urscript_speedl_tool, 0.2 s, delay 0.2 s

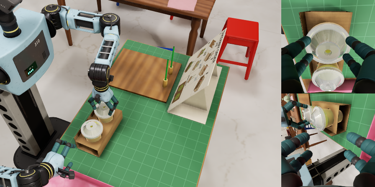R -248 949 501, 30 57 76, -20 82 -54, 59, tips 19 -38 120, 19 38 120, -19 38 120, -19 -38 120. L -140 995 752, 0 100 0, 91 0 -41, 60, tips 19 38 131, 19 -38 131, -19 -38 131, -19 38 131. Base. Camera 1125, 2 77 64, 100 -2 0

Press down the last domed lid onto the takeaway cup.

speedl(in_tool([-0.005, -0.003, -0.001, 0.00, 0.00, 0.00]), a=5) # right
rq_move(120) # right
set_thumb([0.000, 0.000, 0.000]) # right
set_index([0.000, 0.000, 0.000]) # right
set_middle([0.000, 0.000, 0.000]) # right
set_ring([0.000, 0.000, 0.000]) # right
speedl(in_tool([0.136, 0.053, -0.101, -0.14, 0.04, 0.53]), a=5) # left
rq_move(171) # left
set_thumb([0.000, -0.038, 0.001]) # left
set_index([0.000, 0.028, -0.003]) # left
set_middle([0.000, 0.031, -0.003]) # left
set_ring([0.000, -0.033, 0.001]) # left
set_base([0.000, 0.000, 0.00])
